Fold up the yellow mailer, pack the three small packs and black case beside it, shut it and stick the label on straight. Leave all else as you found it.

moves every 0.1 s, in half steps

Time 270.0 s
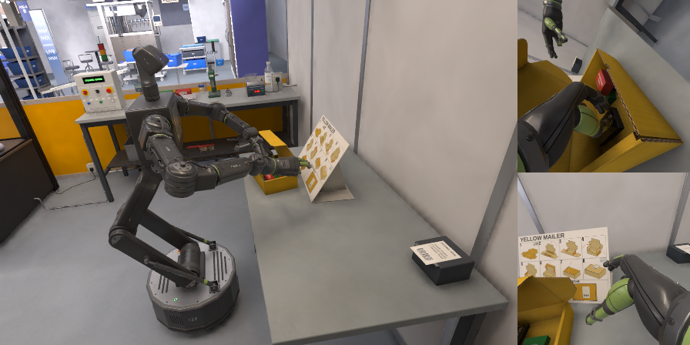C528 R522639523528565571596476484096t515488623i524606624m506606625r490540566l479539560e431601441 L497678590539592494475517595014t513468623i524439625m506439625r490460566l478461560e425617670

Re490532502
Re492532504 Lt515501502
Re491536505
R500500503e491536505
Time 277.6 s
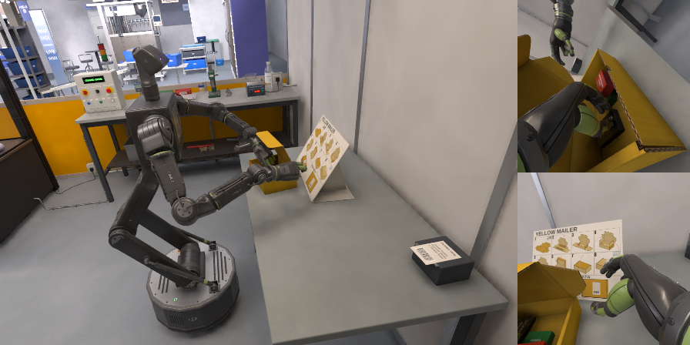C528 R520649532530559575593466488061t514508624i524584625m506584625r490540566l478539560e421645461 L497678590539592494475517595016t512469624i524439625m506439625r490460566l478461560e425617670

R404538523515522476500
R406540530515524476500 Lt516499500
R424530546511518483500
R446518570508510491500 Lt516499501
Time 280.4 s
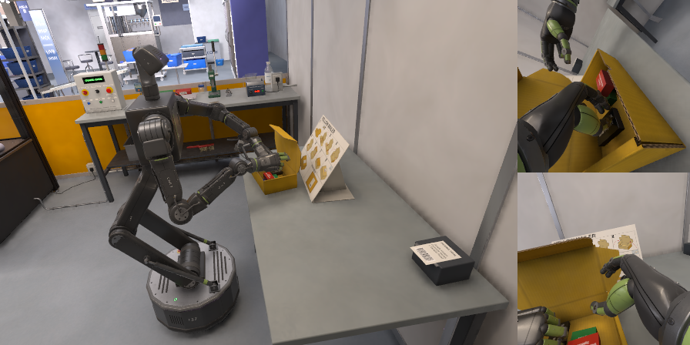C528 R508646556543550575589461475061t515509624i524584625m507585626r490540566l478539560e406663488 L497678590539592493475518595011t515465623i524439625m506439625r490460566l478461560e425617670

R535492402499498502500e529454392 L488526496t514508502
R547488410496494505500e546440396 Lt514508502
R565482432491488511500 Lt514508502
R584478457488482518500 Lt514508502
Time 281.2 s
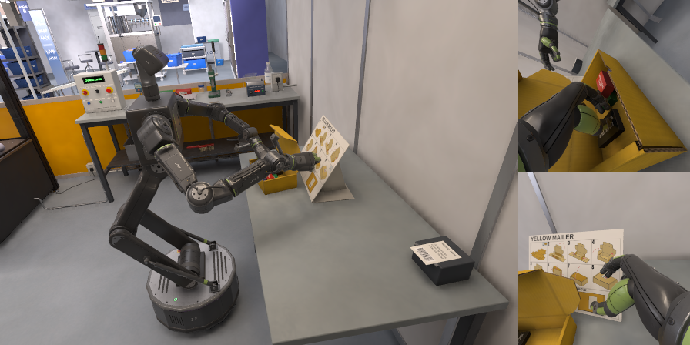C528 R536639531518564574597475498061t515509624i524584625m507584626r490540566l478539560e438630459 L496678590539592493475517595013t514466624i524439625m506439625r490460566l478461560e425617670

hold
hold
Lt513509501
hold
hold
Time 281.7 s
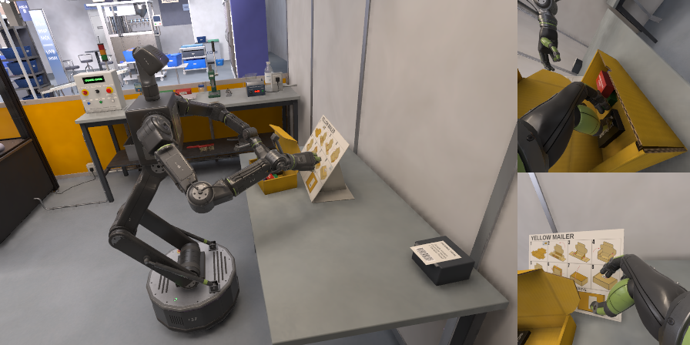C528 R536639531517565574597475499061t515509624i524584625m507584626r490540566l478539560e438630460 L496678590539592493476517595013t514467624i524439625m506439625r490460566l478461560e425618670

Lt513509502
hold
hold
R536508522499500502500
R571518542
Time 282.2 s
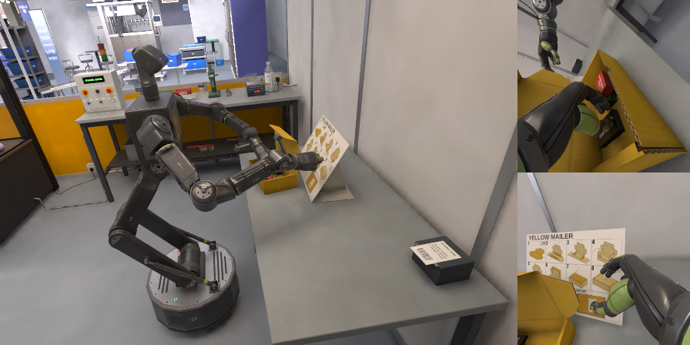C528 R541640534517565574597476499061t515509624i524584625m507584626r490540566l478539560e441630462 L496678589539592493476517595014t514467624i524439625m506439625r490460566l478461560e425618670

R562526563 Lt513509502
R530530571
R498528560
R474522541 Lt512510502
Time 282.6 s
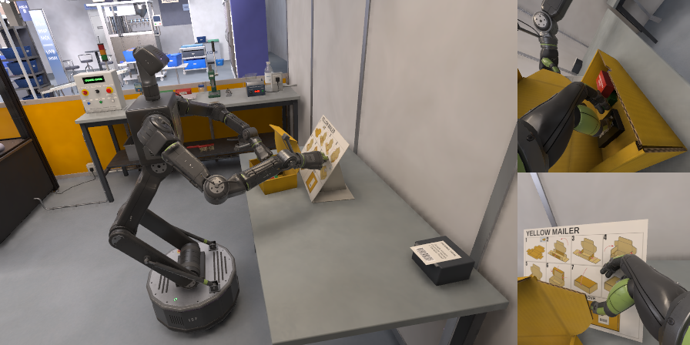C528 R546646546516566574597476500061t515509624i524584625m507584626r490540566l478539560e448633475 L497678590539592493476518595013t514467624i524439625m506439625r490460566l478461560e425618670

R459514518501500498500
R453508501
R451506491
R451508494 Lt512510503
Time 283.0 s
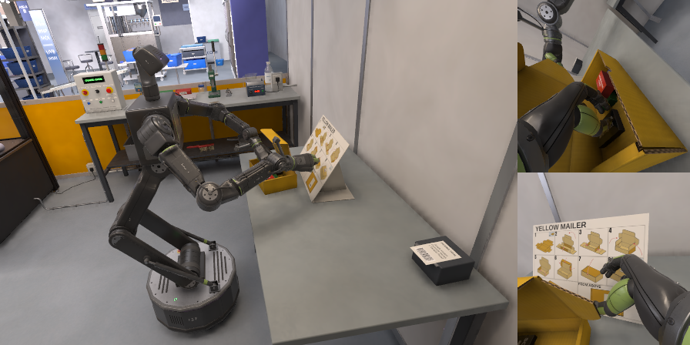C528 R537648548517565574597476499059t515510624i524584625m507584626r490540566l478539560e442637471 L496678589539592493476518595014t514467624i524439625m506439625r490460566l478461560e425618670

R452508502
R453506511
R459502526t501497500 L490528502
R468496536
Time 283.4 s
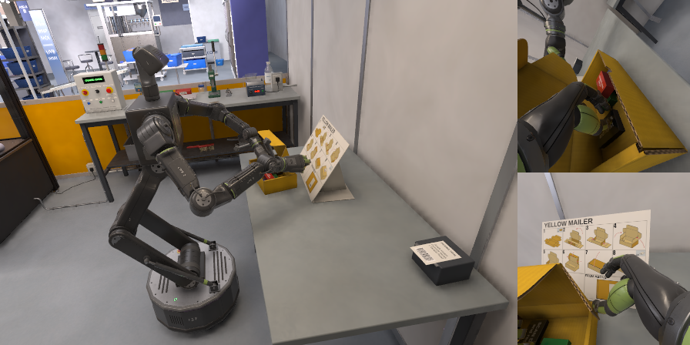C528 R527650550517565574597476499057t513513624i524584625m507584626r490540566l478539560e436641469 L496678589539592493476517595014t514468625i524439625m506439625r490460566l478461560e425618670

R481492546t503495500
R494488552t504494500
R503488557t505493501 Lt512509501
R510492554t506494501
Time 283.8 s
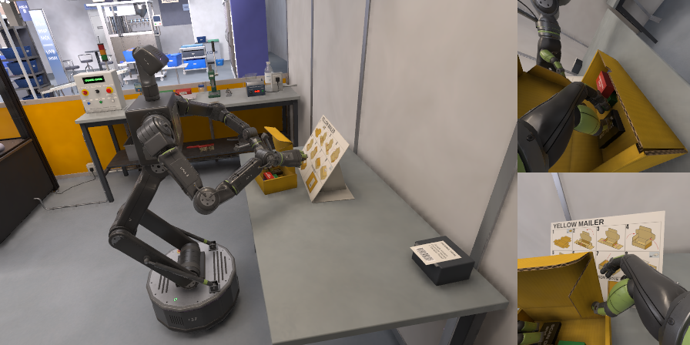C528 R526648560517565574597476499062t513508624i524584625m507584626r490540566l478539560e437644475 L496678589539592493476517595014t514468624i524439625m506439625r490460566l478461560e425618670

R518496551 Lt511509501
R526498544t505499500
R529500537t504501500
R530502530
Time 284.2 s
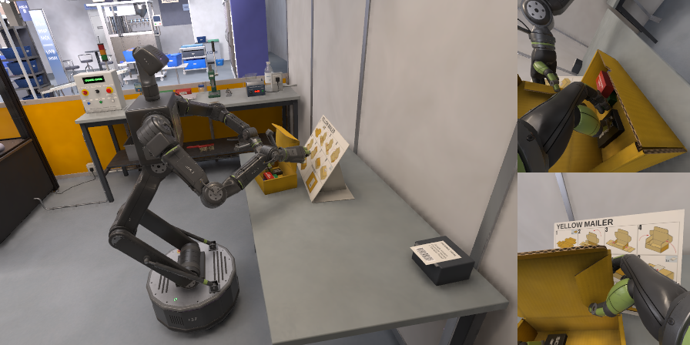C528 R531648569516565574597476500065t517505625i524584625m507584626r490540566l478539560e443644484 L496678590539592493475517595014t514467624i524439625m506439625r490460566l478461560e425618670

R519502518t502503500
R505500504t501504500
R479496478t500504500 Lt511509503
R460494454t500504500
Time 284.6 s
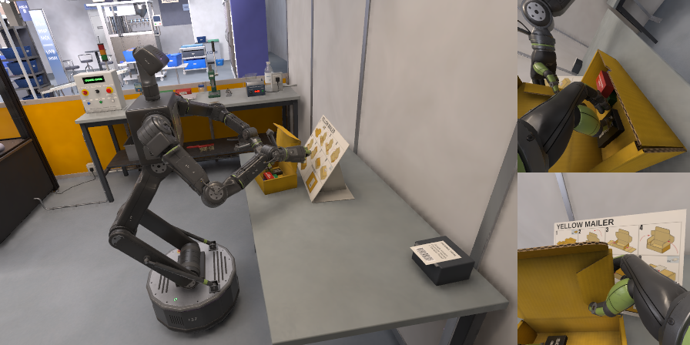C528 R530647567517565574597476499063t518507624i524584625m507584626r490540566l478539560e443644485 L496678590539592493475518595013t514467624i524439625m506439625r490460566l478461560e425618670

R461496437t499505500
R474498427
R492494418t498503500e480472427
R504488419t498500500
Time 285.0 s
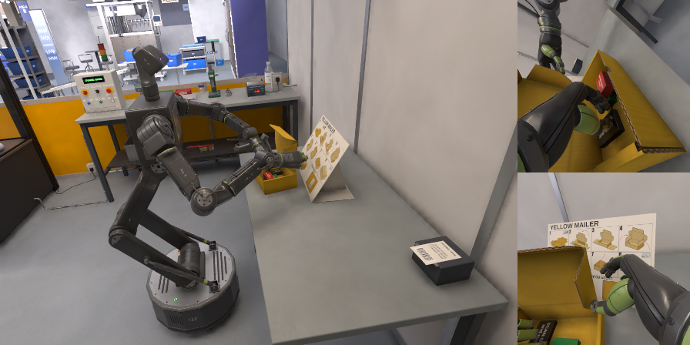C528 R526646551517565574597476499058t516511624i524584625m507584626r490540566l478539560e436642471 L496678590539592493476518595013t513467624i524439625m506439625r490460566l478461560e425618670

R506490448t499499500 Lt511510502
hold
R500500500
Rt500499500
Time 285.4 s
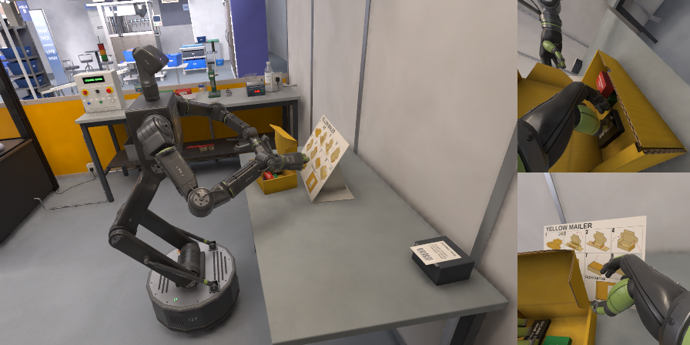C528 R526646547517565574597476499059t515510624i524584625m507584626r490540566l478539560e435639466 L496678589539592493475517595013t513467624i524439625m506439625r490460566l478461560e425618670

hold
hold
R455492495491494498500t500507500i500493500m500492500 L490490502t511517501i500493500m500493500
R411486492481486495500t500512500i500488500m500487500 L489452504499498504500t511532500i500481500m500481500
R400486496474482494500i500488500m500487500 L487428510490490502500t508537497i500478500m500478500
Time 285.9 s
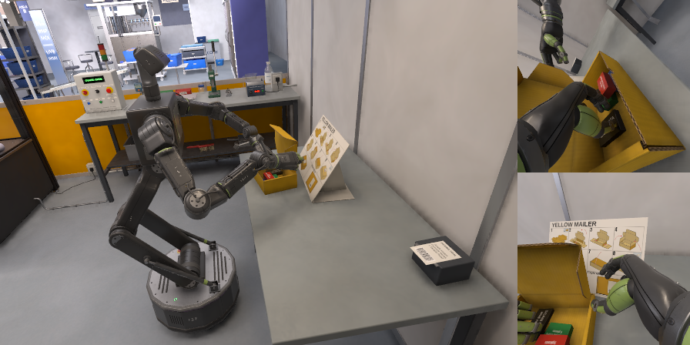C528 R518645545515570570597474505048t515515625i524579626m507578626r490540566l478539560e431638460 L496674590537593494475517595035t523482626i524432625m506432625r490460566l478461560e425616671

R412490506471480492500t500511500i500488500m500487500 L482428519483482505500t495514499
R434498518469478493500t500510500i500488500m500487500 L477450528479476506500t492498499
R453506523469476493500t500510500i500489500m500494499 L478468531477474507500t494490501
R461508525469476493500t500509500i500494500m500495499 L476478532474472507500t498493500
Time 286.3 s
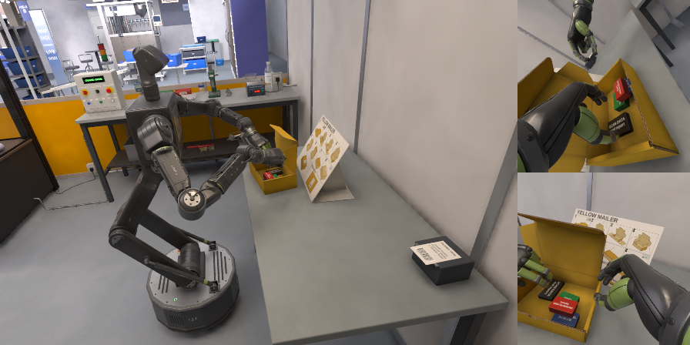C528 R503645548509583555593472526021t515528625i524564626m507563626r490540566l478539560e430633456 L491663595536592486459529587063t517494624i524416625m506416625r490460566l478461560e417614679

R464510525468478492500t500504500i500497500 L476478532474472507500t498497500
R468508530468478492500t500500499i500498500 L476478530477472507500
R471506536469478493500t500505498i499496499m499496499r500500499l501500499 L476478530477472507500
R479504545471478492500t500502500i500499500m500499500r500500499l501500500 L475478531477472507500
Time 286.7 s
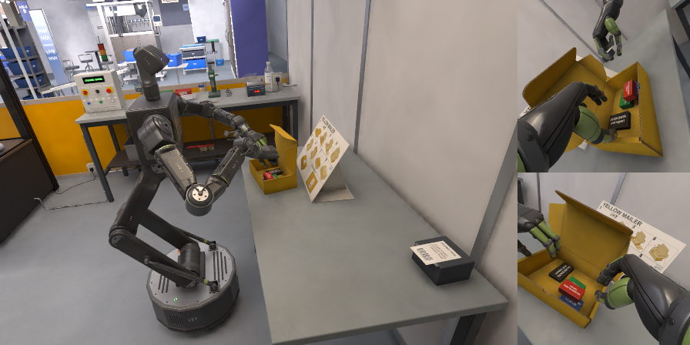C528 R497648552507592538586475544014t515531624i524560626m507561625r490540566l478539560e437632460 L487659600535591478442539572060t516491624i524416625m506416625r490460566l478461560e405617684

R489504555471478492500r500501500 L475478531477472507500
R499504568469478493500r500500501 L476480530477472507500
R505510573469480493500i500501500 L478480531474472507500
R506538559477486494500 L478478531474470507500
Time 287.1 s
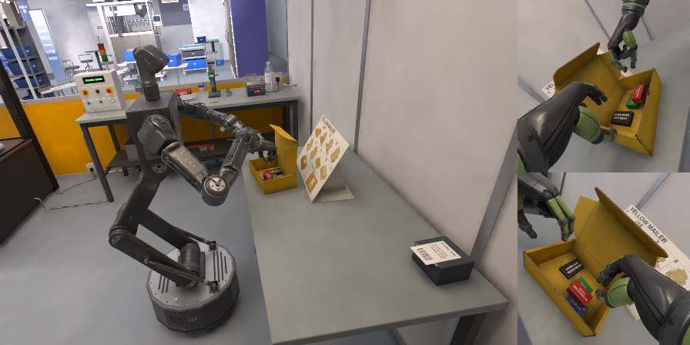C528 R495649565508598517576483563011t515534624i524560626m507560625r490540566l479539560e449632475 L482654607536588469427547550060t515491624i524416625m506416625r490460566l478461560e392620687

R502566535488490496500 L478478531477470507500
R497576513496494499500 L485480531477472507500
R497568500498498499500 L495482532477472507500
R498554496 L507484536477472507500
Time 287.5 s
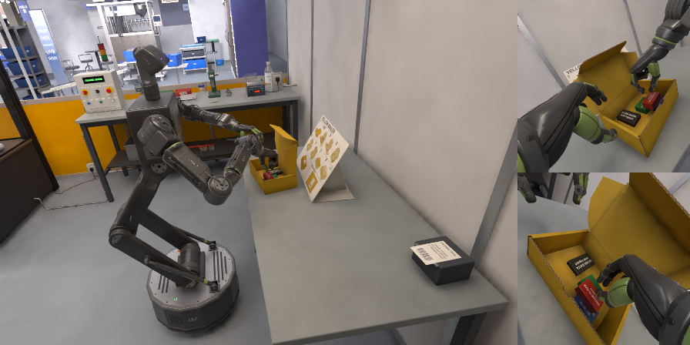C528 R496665571510599509571487569011t515534624i524560625m507560625r490540567l479539560e448637480 L479650615539583461416550520060t515491624i524416625m506416625r490460566l478461560e382622688

R500538497e490508497 L515486538477472507500
R510520503 L524486543477472507500
R520514504t500499500 L529486544477472507500
R526514506 L535488546475472508500
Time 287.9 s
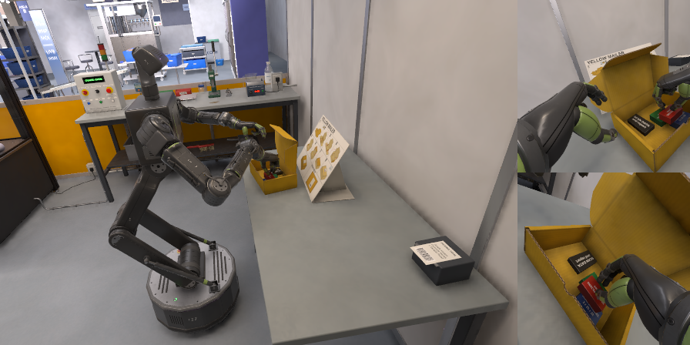C528 R498668572510599509571486569010t516535624i524560625m507560625r490540567l479539560e448637480 L484646624544577455412547493060t515491624i524416625m506416625r490460566l478461560e378626686

R526514506t499498500 L536490545475472508500e502518491
R519518502 L535488546477470507500e504518488
R507522498t498500500 L534488543478470505500
L534488543477472507500
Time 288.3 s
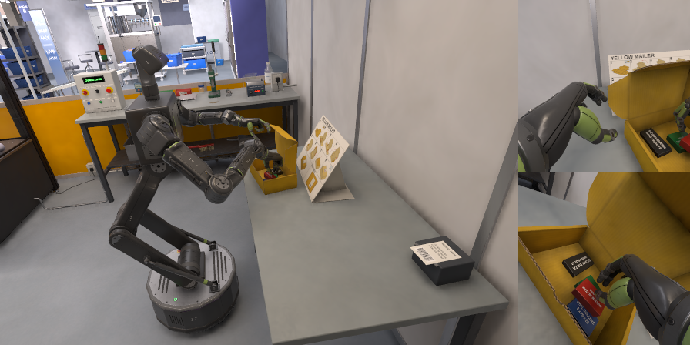C528 R501668573510599509571486569012t517533624i524560625m507560625r490540567l479539560e449637482 L491644634551571452414538466060t515491624i524416625m506416625r490460566l478461560e379630684

R501522496t497500501 L533488542477472507500
L533488545477472507500
Rt497499501 L533490542478474508500
L521492525486482504500
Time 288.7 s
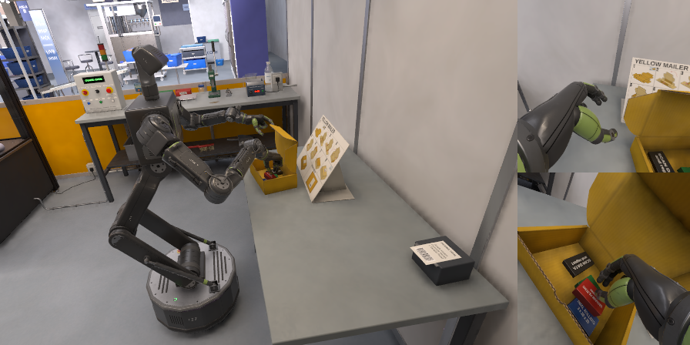C528 R501668573510599509571486569011t516534624i524560625m507560625r490540567l479539560e449637482 L498641643557565450421526444060t515491624i524416625m506416625r490460566l478461560e382634680

Rt497499501 L509496508
Rt496499501
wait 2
Rt496498500
L505502497
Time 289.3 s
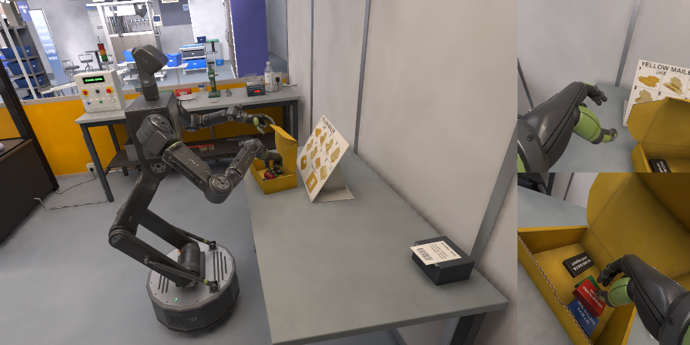C528 R501668574510599509571486569011t515534625i524560625m507560625r490540567l479539560e449637483 L499641644559564451423525441060t515491624i524416625m506416625r490460566l478461560e383635680

L507502498
L507502498
Rt496498501
hold
